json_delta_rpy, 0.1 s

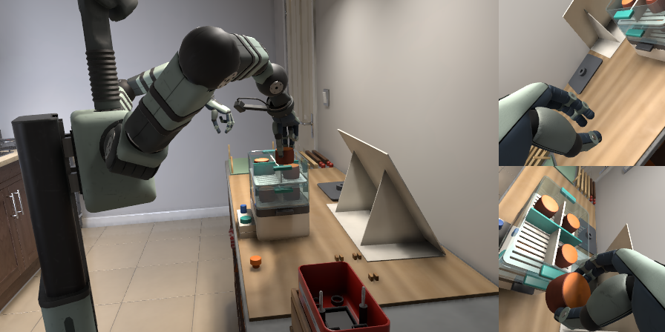R 438 -192 275, 1 -2 -100, 76 65 -1, 42, tips 13 11 105, 21 66 105, 6 66 105, -9 36 47. L 469 299 274, 0 0 -100, -87 48 0, 15, tips 12 -26 104, 20 -53 105, 5 -53 105, -8 -33 55. Base. Camera -41 -995 462, 41 88 -23, 90 -44 -6

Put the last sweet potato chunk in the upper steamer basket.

{"right": {"position": {"x": 0.1, "y": 22.3, "z": 2.8}, "rotation": {"roll": 0.1, "pitch": 0.0, "yaw": 2.0}, "grip": 0.34}}
